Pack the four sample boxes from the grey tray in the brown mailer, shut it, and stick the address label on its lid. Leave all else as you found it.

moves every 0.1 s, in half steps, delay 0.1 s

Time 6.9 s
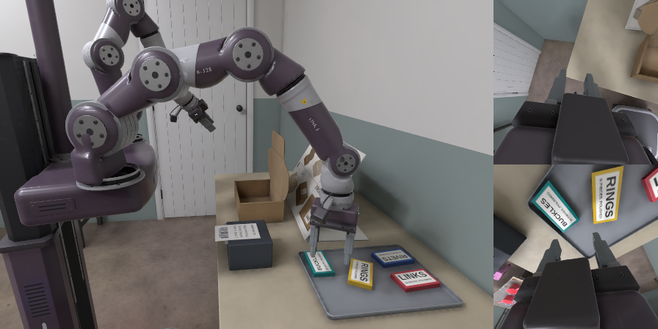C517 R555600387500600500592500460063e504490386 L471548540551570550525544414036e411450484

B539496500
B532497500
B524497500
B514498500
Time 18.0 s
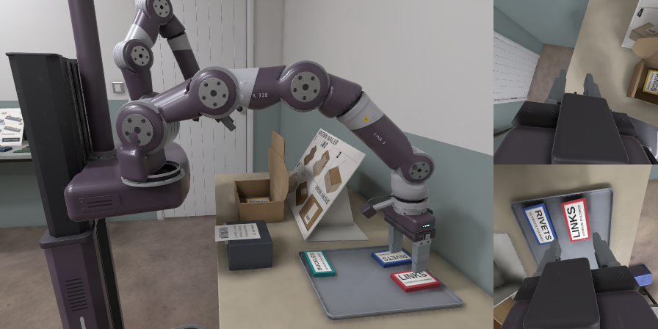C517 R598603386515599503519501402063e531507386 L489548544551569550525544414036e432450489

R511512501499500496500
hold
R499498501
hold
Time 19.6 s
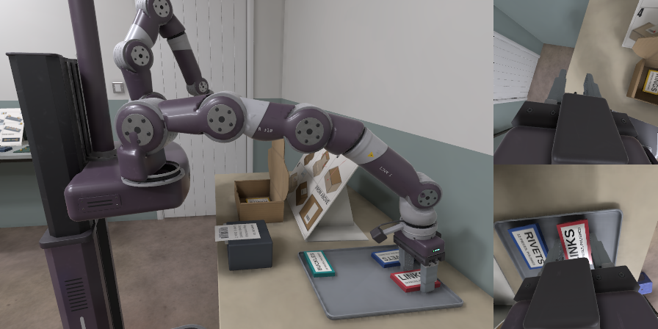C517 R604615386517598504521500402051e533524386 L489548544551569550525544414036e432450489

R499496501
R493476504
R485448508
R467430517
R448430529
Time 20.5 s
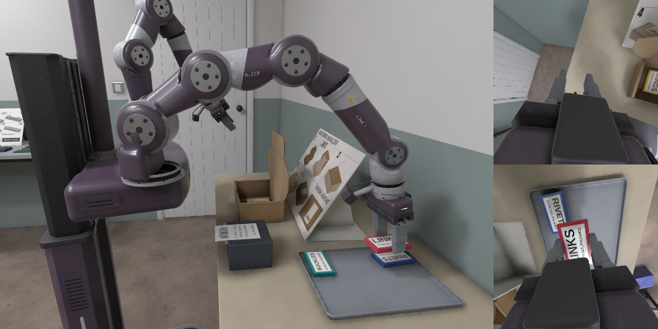C517 R587594395519598503520500402051e526493391 L489548544551569551525544414036e432450489

R408476551500502503500
R406490554
R404496555
R404500555501502501500
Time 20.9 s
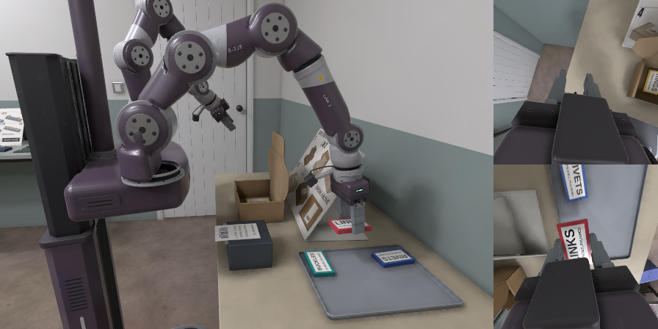C517 R567590406518598503518499402051e515479398 L489548544551569550525544414036e433450489

R403502554
R403502554
R403500554
R404500555501502501500
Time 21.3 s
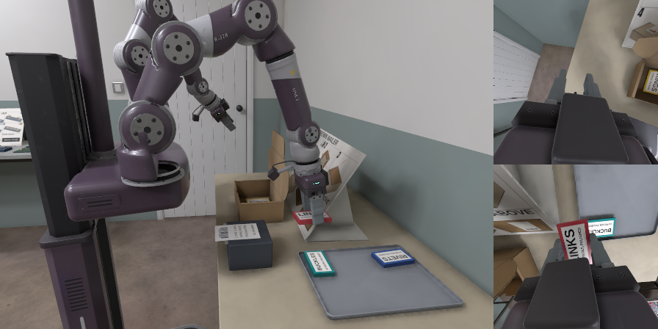C517 R546590418518598503517499402051e506472405 L489548544551569550525544414036e433450489

R403502556
R403504556501502501500
R414502563
R428502569501502501500
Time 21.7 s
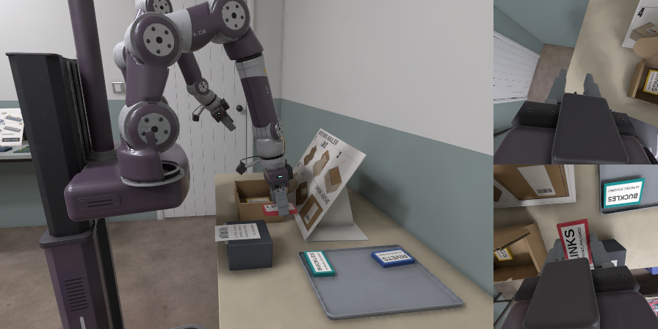C517 R526590431518598502516499401051e492470412 L489548544551570550525544414036e433450489

R450502581
R470502598
R482500605501502501500
R489500607
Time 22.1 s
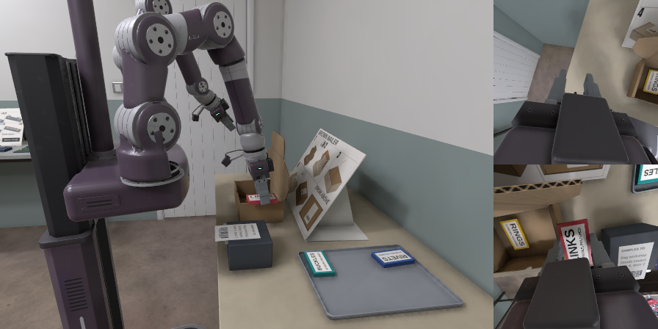C517 R516591450518598502514499401051e483473422 L489548544551569550525544414036e433450489

R489498610
R489498607
R492498572503500500500
R497498527
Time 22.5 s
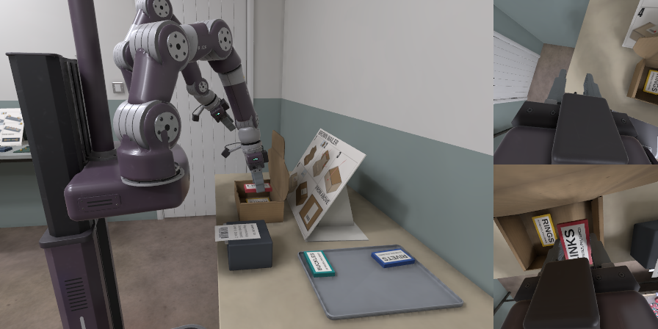C517 R514591473518598501514499401051e482478435 L489548544551569550525544414036e433450489

hold
hold
hold
hold
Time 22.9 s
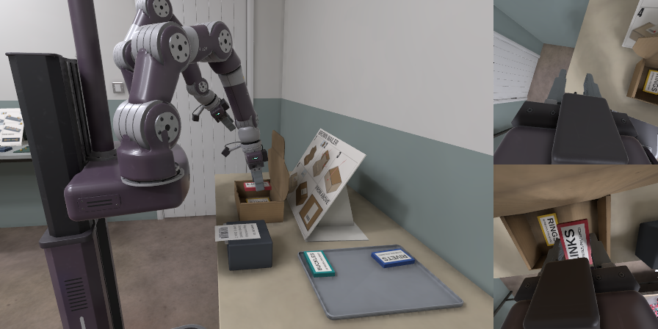C517 R514591474518598502514500401051e482479436 L489548544551569550525544414036e433450489

R511540501500502500500
R523582501
R520598501
R511592501
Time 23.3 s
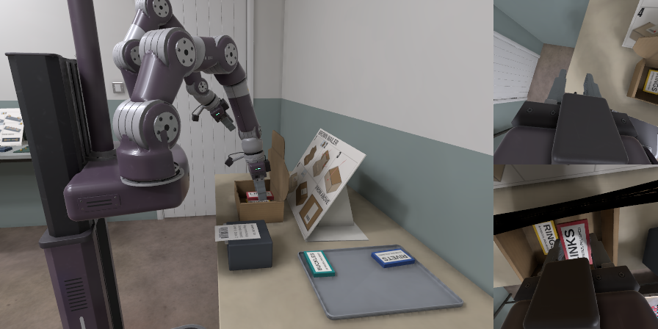C517 R517603475517599501513499401051e485486440 L489548544551569550525544414036e433450489

R501564499
R497530497
R497510497
hold
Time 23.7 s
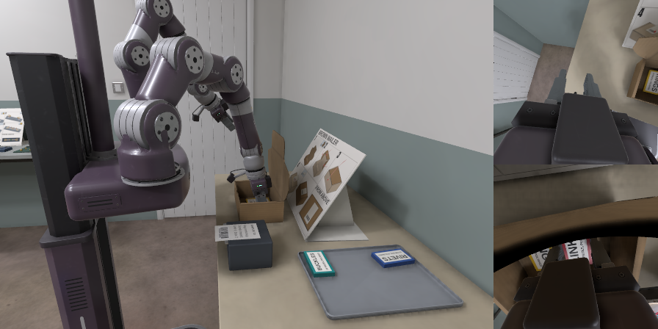C517 R518615475518598502513500401051e488498443 L489548544551569550525544414036e433450489

hold
R500500497500500500512
hold
hold
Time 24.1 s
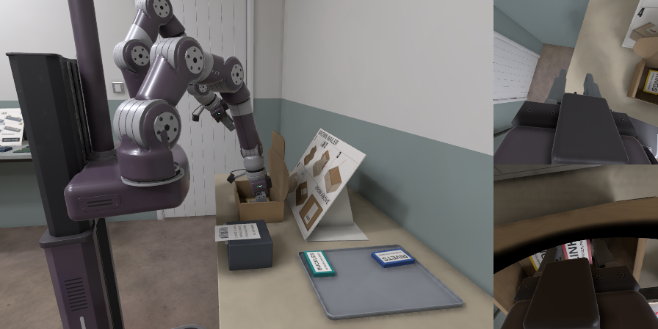C517 R518615475517599502513500401063e489498444 L489548544551569550525544414036e433450489

R499500499
R499492499
R497454497
R496416496
